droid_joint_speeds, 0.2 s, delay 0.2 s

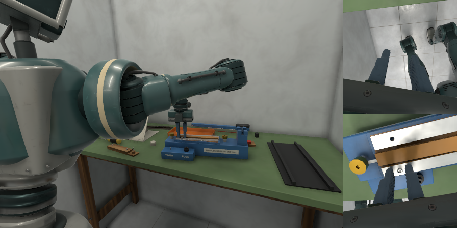R joints 103 55 -113 101 -85 77 49, 465 -283 97, 0 0 -100, -8 -100 0, 19. L joints 121 40 -112 125 -71 77 -136, 347 130 185, 0 0 -100, -56 -83 0, 33. Torso joints 361. Base. Camera -320 -404 391, 95 20 -23, 19 -98 -6

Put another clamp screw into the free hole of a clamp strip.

[0.11, -0.56, 0.00, 0.07, 0.17, -0.06, 0.14, 0.83, 0.01, 0.00, 0.01, 0.00, 0.01, 0.01, 0.00, 0.70, -0.005, 0.000, 0.000, 0.00]
